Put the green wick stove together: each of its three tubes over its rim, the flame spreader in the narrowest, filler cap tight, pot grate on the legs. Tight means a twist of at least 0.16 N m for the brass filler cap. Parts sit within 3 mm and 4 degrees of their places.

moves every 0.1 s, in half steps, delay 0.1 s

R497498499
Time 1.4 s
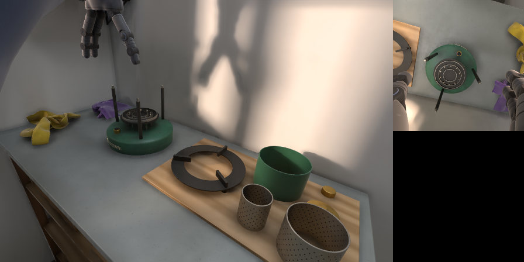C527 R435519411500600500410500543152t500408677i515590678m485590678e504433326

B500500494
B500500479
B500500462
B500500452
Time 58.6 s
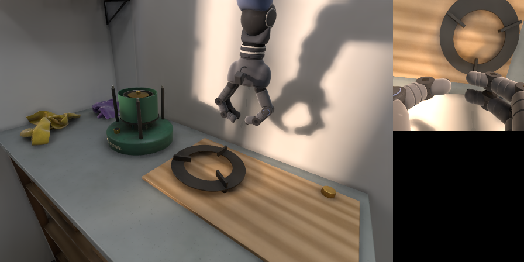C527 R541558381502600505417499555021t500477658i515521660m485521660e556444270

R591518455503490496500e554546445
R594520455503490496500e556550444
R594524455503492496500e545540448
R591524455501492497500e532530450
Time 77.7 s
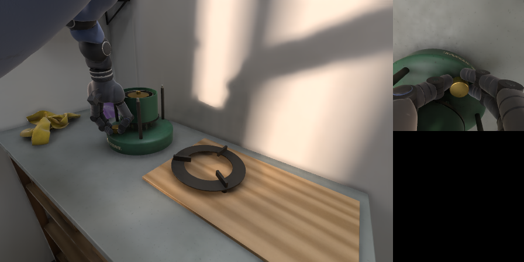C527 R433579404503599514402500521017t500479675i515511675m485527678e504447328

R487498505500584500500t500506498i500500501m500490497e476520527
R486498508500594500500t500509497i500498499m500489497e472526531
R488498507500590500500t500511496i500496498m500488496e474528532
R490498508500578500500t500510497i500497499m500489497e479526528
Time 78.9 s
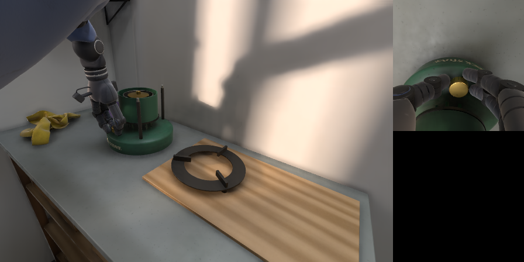C527 R432579405507599512411500546027t500474676i515518677m485530678e503447329

R505498497500446500500t500508498i500495499m500496499e521494484
R502498499500474500500t500514495i500490497m500493496
R499498498500496500500t500515494i500489496m500490496
R495498498500508500500t500513495i500491497m500488496
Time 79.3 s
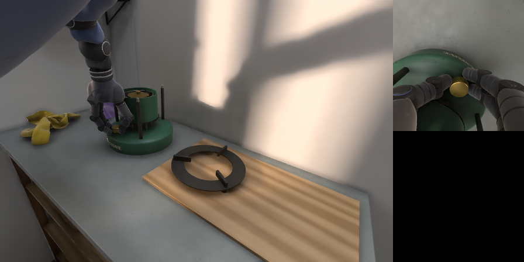C527 R433579405502599514401500515018t500479675i515512676m485527678e505446327

R491498500500532500500t500511496
R488496502500560500500t500512496m500486496e484514520
R486496503500582500500e476520527
R485496506500594500500i500499500e472524531
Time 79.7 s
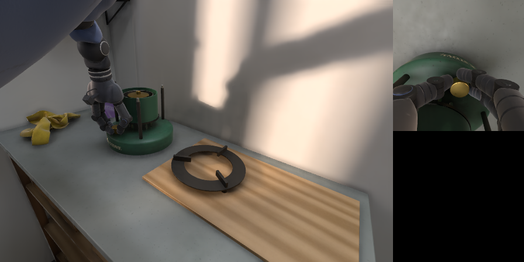C527 R433579405506599512410500543014t500480675i515506674m485527678e502448330

R486498508500592500500t500513496m500485496e473528533
R489498508500582500500t500512496i500499500m500487496e475526530
R492498507500556500500t500505498m500494499
R496498505502528499500t500500499i500501500m500501500
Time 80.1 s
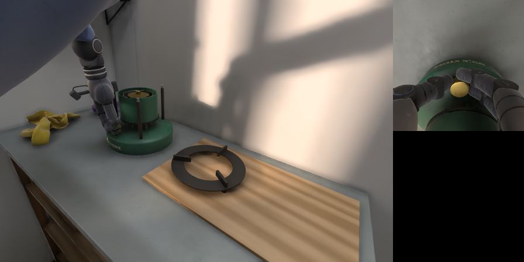C527 R431579406512599507451500587014t500480676i515505674m485527678e498453335

R500498500502484499500t500498500i500503500m500502500
R502498495500444500500t500498500i500504500m500503500
R505498493500416500500t500497500i500505501m500504500e521478475
R510496492502404499500t500496501i500512504m500501500e522472470
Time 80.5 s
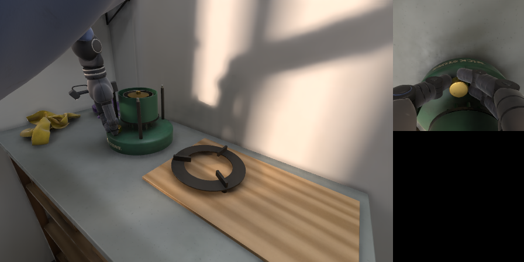C527 R431579405510599509435500576019t500477676i515508674m485529678e500450333

R510496492502406499500t500498501i500510504m500490500e529478470
R508496493500418500500t500501500i500506503m500498500e530486476
R504498498500442500500t500507498i500497500m500496499e521494484
R502498499500472500500t500513496i500490497m500493497
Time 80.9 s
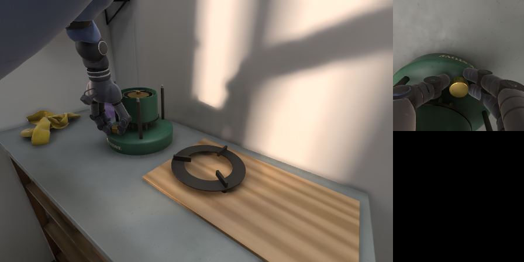C527 R433579405503599514403500522025t500475676i515517678m485527678e505446327

R499500498500494500500t500515495i500488496m500490497
R496498500500508500500t500510496i500493497m500492497
R493498499500530500500t500511496i500495499m500489497
R489498501500556500500t500512495i500496499m500487496e484514520
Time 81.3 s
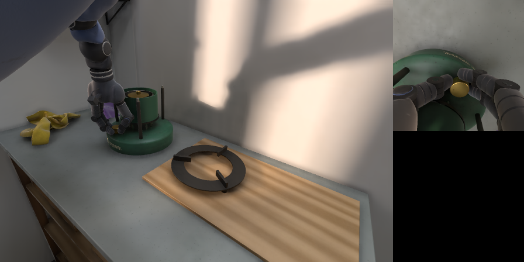C527 R433579404503599514402500520015t500479675i515507674m485527678e505447327

R486498503500580500500t500512496e474518528
R485496506500594500500t500513496i500497499m500486496e470524532
R487498509500592500500e472528531
R490498510500582500500e475528530
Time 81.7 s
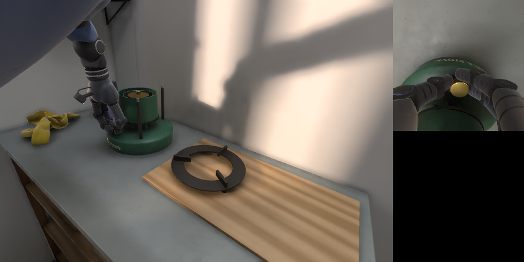C527 R432579405509599510429500570013t500480675i515503673m485527678e500451333

R493498508500558500500t500506498m500493499
R496498505500530500500t500500499i500501500m500501500
R497498504501512497500t500498499i500503500m500502500
Rt500497500i500504501m500503500
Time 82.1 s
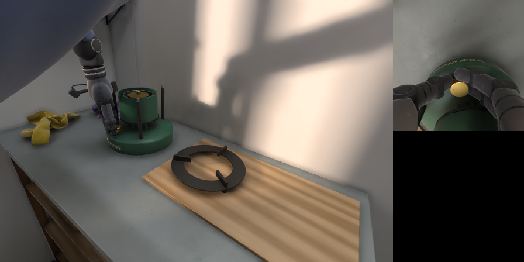C527 R431579406512599506457500590015t500478676i515503673m485528678e498453336

R498498501500500500500t500497500i500505501m500504500
Rt500494500i500514502m500506500
Rt500493501i500519503m500503500
Ri500518503m500499500
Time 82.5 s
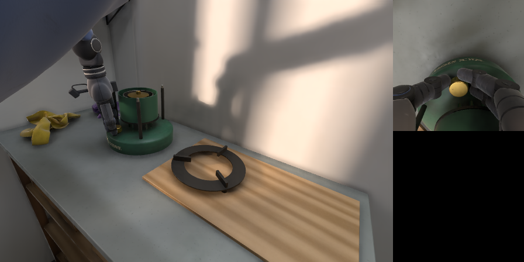C527 R431579406512599506457500590027t500473676i515512675m485533678e498453336

R497498499500496500500t500498501i500513503m500496500
R500498496502470499500
R502496492502436499500e514480481
R506496490500412500500
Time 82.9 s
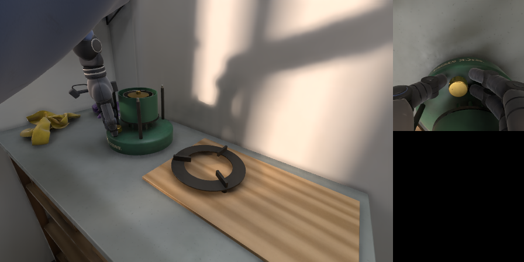C527 R431579406512599508444500583037t500469677i515528678m485530678e499451334

R509496491500404500500t500503500i500498500m500498500e529476470
R508498493500410500500t500510500i500495500m500490500e530482472
R506498494500422500500t500505500m500489500e528486476
R504498498500448500500t500505500i500495500m500501500e521494484
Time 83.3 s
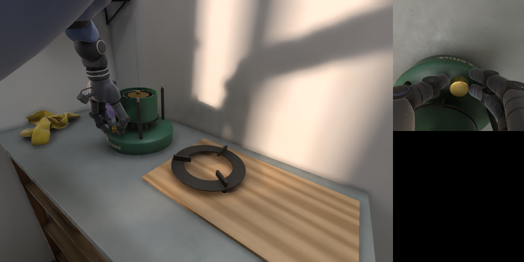C527 R433579405505599513405500532028t500475677i515525678m485527678e504446328

R504498498500476500500t500500499i500495500
R499498498500498500500t500502500i500499500m500496499
R496498500500512500500t500508498i500496499m500489498
R493498499500536500500t500514495i500492496m500484496
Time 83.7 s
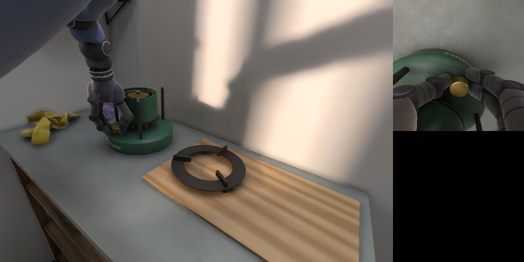C527 R433579405502599514402500517025t500476677i515521678m485527679e505446327

R489498501500562500500t500516494i500489496m500483495e484516520
R489498504500584500500i500492497e474520528
R488498507500594500500t500514495i500495499m500482495e470524532
R489498508500590500500m500481494e472526531
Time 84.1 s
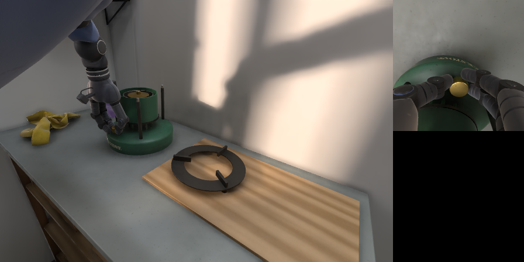C527 R432579405508599511420499560016t500480676i515511674m485526679e501450332

R491498509500578500500t500512496m500483495e476526527
R494498506499550498500t500505498i500501500m500493498e484520520
R497498504499522498500t500499500i500502500m500501500e491510512
R502498499500480500500t500498500i500503500m500502500
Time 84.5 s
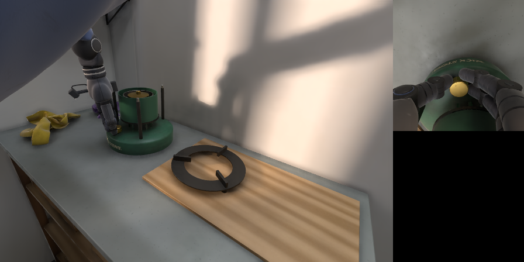C527 R431579406512599506456500590017t500479676i515510674m485526679e497453336

R503498494502440499500t500498499i500504500m500504500
R507498492502412499500t500497500i500505501m500505500e524476473
R510498492500400500500t500499500i500506504m500496499e527474467
R511496494500406500500t500499501m500493499e531478469
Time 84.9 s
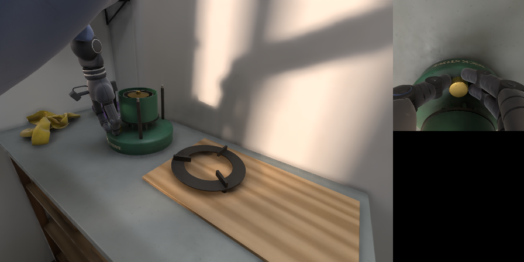C527 R432579405509599511422500562024t500475676i515515675m485530679e501448331

R508498493500420500500m500493499e529486475
R503496496500446500500i500501500m500498499
R501498497500474500500t500507498i500496499m500494498
R499498498500496500500t500513495i500491496m500490496
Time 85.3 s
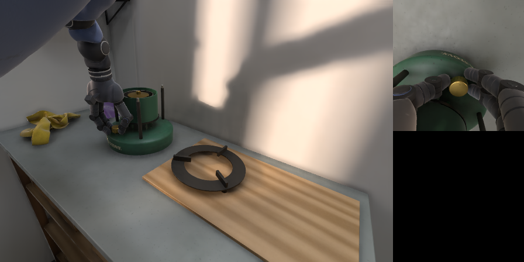C527 R433579405503599514401500517025t500475677i515519678m485526678e505446327

R497498499500508500500t500513495m500489497
R493498499500532500500t500507498i500497499m500491498
R489498501500560500500t500505499i500501501m500492498e484516520
R488498502500582500500m500491498e476520527
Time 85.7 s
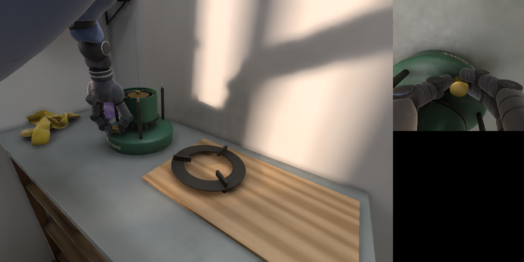C527 R433579405504599513405500531018t500478676i515511675m485527678e504448329

R487498505500592500500t500507498i500500501m500489497e472524531
R488498507500590500500t500509497i500498500m500488497e472528531
R490498508500580500500i500497499e475526530
R494498506499554498500t500504499i500499500m500495499
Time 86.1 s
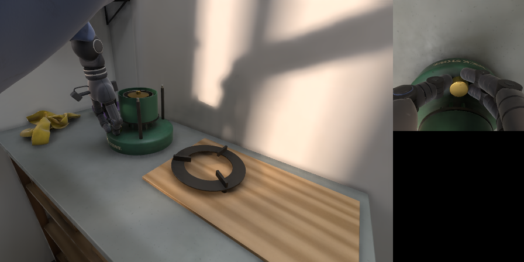C527 R431579406511599508442499581018t500478676i515512676m485526678e499452334

R496498502499524498500t500499500i500502500m500501500
R499498498500484500500t500498500i500504500m500502500
R503498494500444500500t500497500i500505500m500504500
R507498492502414499500t500496500i500506501m500504500e524478473
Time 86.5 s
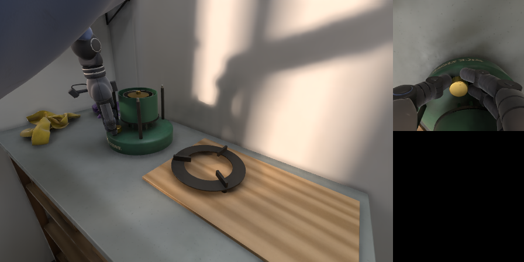C527 R431579406512599507448500585022t500476676i515513676m485528679e499452334

R509498491502402499500i500509502m500500499e530474468
R509496491500406500500t500505500i500503502m500494499e531478469
R508498493500418500500t500505500m500488500e529486475
R505498497501444502500t500505500m500490500e523492483
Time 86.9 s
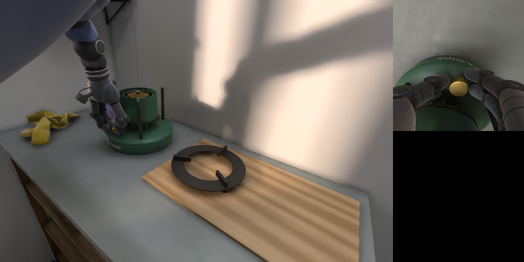C527 R433579404505599513406500534025t500476677i515520678m485527678e504447328

R502498499500472500500t500502499m500499499
R500498500500494500500t500509497i500495498m500495497
R496500500500508500500t500515494i500491496m500489495
R494498501500530500500t500515494i500490496m500487496
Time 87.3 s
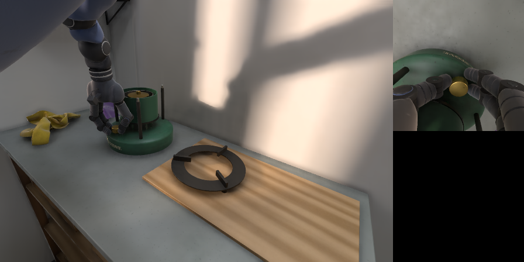C527 R433579404502599514401500517021t500478676i515517677m485527678e505446327

R489498501500556500500t500515494i500492497m500485495
R487498505500580500500e476522527
R486496508500594500500e469524531
R487496509500594500500i500499500m500484495e470526532
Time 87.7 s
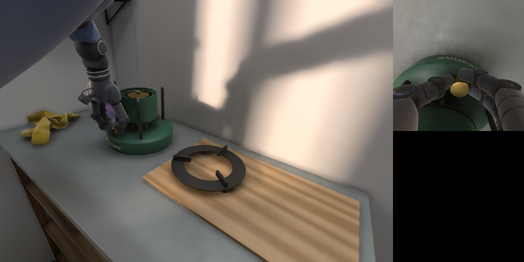C527 R432579405508599512418500557014t500480676i515508673m485527678e501450331

R489498508500582500500t500513495m500485495e475526530
R493496508500558500500t500506498m500493498
R496496505499530498500t500499500m500501500
R500498500501490497500t500499500i500502500m500502500
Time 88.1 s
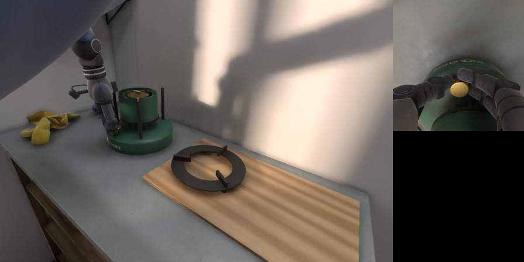C527 R431579406512599506455500589015t500479676i515507673m485527678e498453335

R503498496502448499500t500498500i500504500m500503500
R507496492500420500500t500497499i500505500m500504500e524478473
R511496492500404500500t500494500i500514502m500505500e528474469
R510498492500404500500t500499501i500509505m500490500e531478469
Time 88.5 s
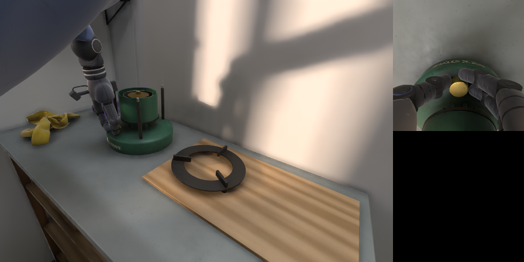C527 R432579405509599510424500565022t500476676i515511673m485530678e501449331

R506498494501416502500t500501501i500506504m500497500e531486474
R504498495500440500500t500508498i500497501m500494498
R504496498500470500500t500505500i500499501m500500499
R499498498t500503499i500499500m500495499
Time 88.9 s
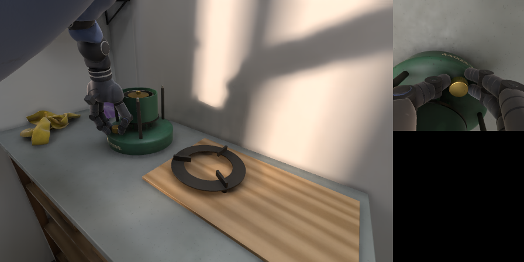C527 R433579404503599514402500517023t500477676i515518677m485528678e505446327

R496498500500506500500t500507498i500496498m500490498
R493498499500526500500t500509496i500493497m500488497
R491498500500554500500t500505498i500497499m500492498
R489498504500578500500i500499500m500491498e476518527
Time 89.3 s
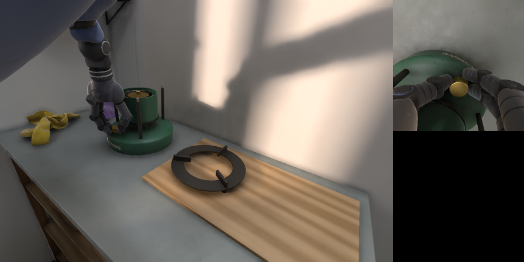C527 R433579404504599513404500528018t500479676i515513676m485527678e504448329

R488498507500592500500t500505499m500490498e467520532
R488498507500592500500t500507498i500498500m500489498e470526532
R490498508499582498500t500509497i500497499m500488497e475528530
R494498506499560498500t500505498i500499499m500494498e480522522
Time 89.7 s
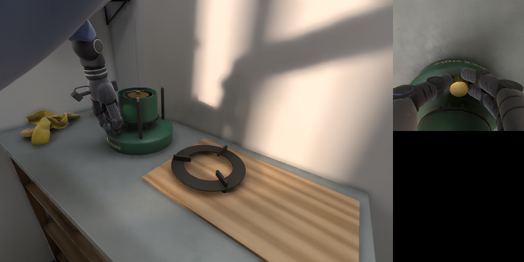C527 R431579406510599509439499579018t500478676i515513676m485527678e499452334

R497498504501532497500t500499500i500501500m500500499
R500498500502512499500t500498500i500504501m500502500
Rt500497500i500505501m500503500
Rt500496500i500506501m500504500
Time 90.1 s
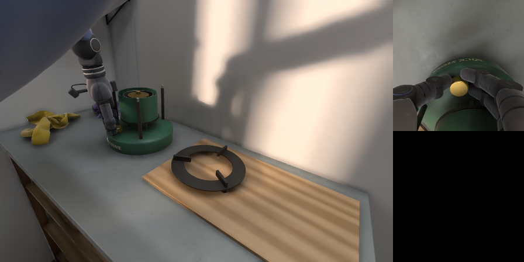C527 R431579406513599506458500591022t500477676i515513676m485528678e498453335

Rt500494500i500511501m500505500
Ri500511501m500502500
Ri500509501m500498500
R497498499500498500500i500506501
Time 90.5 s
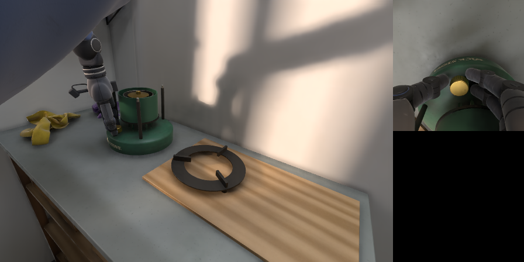C527 R431579406513599506458500591035t500471676i515524677m485532678e498453335

R498498496500472500500t500499501
R499498494499436498500e510484485
R502498492499412498500
R507498492500402500500t500502500i500499500m500498500e528476471
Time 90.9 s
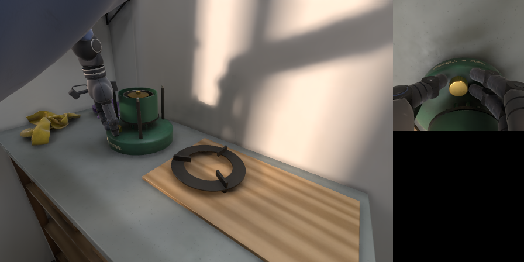C527 R431579406511599509433500574036t500470677i515528678m485530678e499450333

R510498492500408500500t500506500i500490500m500490500e531478469
R509496495500420500500m500489500e528484476
R504498498500446500500t500506500i500495500m500494500e521494484
R502498499498474501500t500503500i500497500m500501499
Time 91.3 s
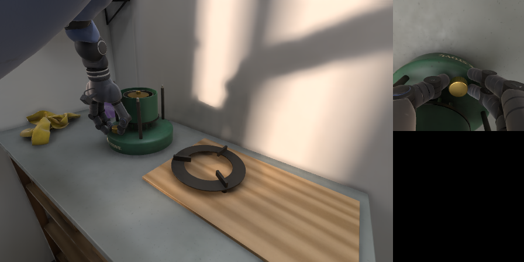C527 R433579405504599514402501521025t500474677i515520678m485524679e504446328

R499498498498496501500t500506498i500498499m500494498
R497498499500508500500t500511496i500494498m500489496
R493500499500532500500t500508497i500495498m500489497
R489498501500560500500i500497499e484514520
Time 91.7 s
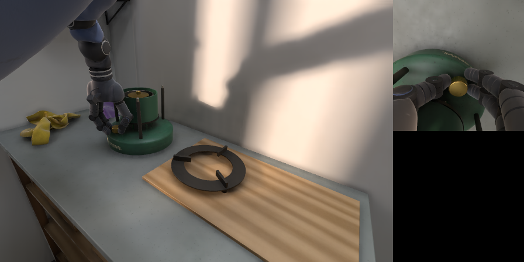C527 R433579405503599513402500520021t500477676i515517677m485525679e504447328

R487498505500582500500m500489497e474518528
R488498507500594500500t500508498i500498500m500488497e472524531
R489498508500590500500t500510497i500497499m500487496e473528531
R491498509499580498500i500497499
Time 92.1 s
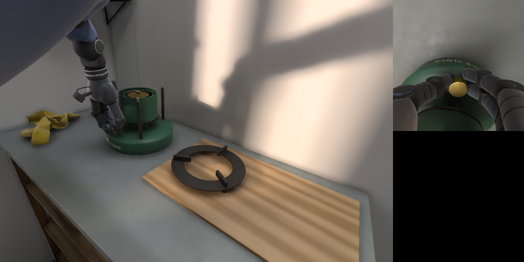C527 R431579405509599509430500572019t500478676i515515676m485525679e499451333

R494498506501554497500t500504499i500499500m500494499
R496498502502526499500t500499500i500502501m500501500
R501498497500484500500t500498500i500504501m500502500
R505498493500442500500t500497500i500506501m500503500e514484483
